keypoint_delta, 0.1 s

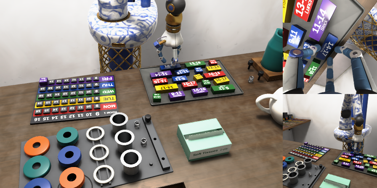R 133 663 967, 0 100 -1, -22 1 98, 39, tips 0 -36 146, 20 11 147, -20 12 147. Base. Camera 706, 1 66 75, 100 -1 0

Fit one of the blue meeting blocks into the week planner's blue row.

R500504500499501504501500496t500500500i500500500m499500500 B500500500
